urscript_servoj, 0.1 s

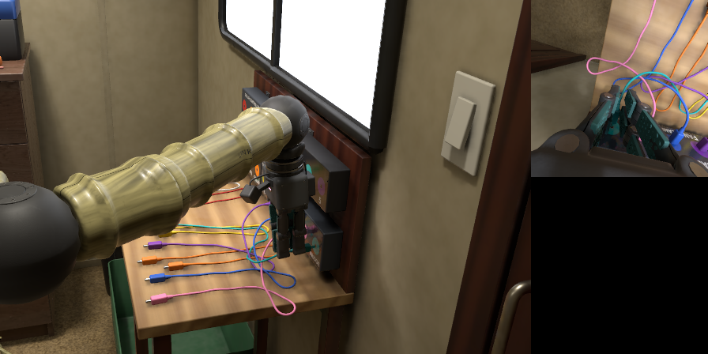R joints 126 89 54 110 -94 -85 43, 601 -618 845, 10 -5 -99, 38 93 0, 12. Torso joints 523. Camera -18 -1250 1366, 60 69 -41, 76 -65 4
servoj([2.1990, 1.5495, 0.9432, 1.9133, -1.6386, -1.4883, 0.7499])
rq_move(228)
set_torso([0.523])

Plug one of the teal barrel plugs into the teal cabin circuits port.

servoj([2.1965, 1.5385, 0.9404, 1.9009, -1.6347, -1.4805, 0.7472])
rq_move(255)
